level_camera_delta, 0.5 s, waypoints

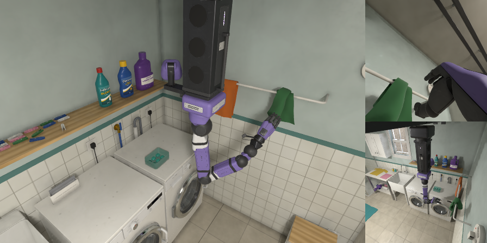R 533 669 1146, 68 -13 72, 9 -96 -26, 60, tips 15 10 122, 21 85 123, 4 85 123, -12 86 120, -28 87 105. Base. Camera 2027, 0 51 86, 100 0 0

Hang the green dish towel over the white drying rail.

done
